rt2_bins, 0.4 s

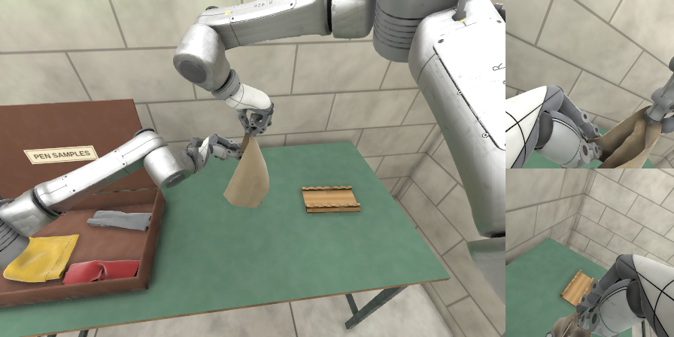R 631 -71 1179, 17 1 -98, 2 -100 0, 0, tips 17 40 135, 26 53 135, 7 52 134, -11 47 60. L 656 -37 1085, 10 -90 -43, -99 -12 0, 0, tips 17 -41 135, 27 -54 136, 4 -52 135, -11 -47 60. Base. Camera 136 -9 1511, 72 -9 -69, -12 -99 0

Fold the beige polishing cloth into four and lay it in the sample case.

0 124 130 133 136 118 161 255 128 128 128 128 128 128 128 128 128 128 128 128 124 134 136 133 128 128 255 128 128 128 128 128 128 128 128 128 128 128 128 128 128 128
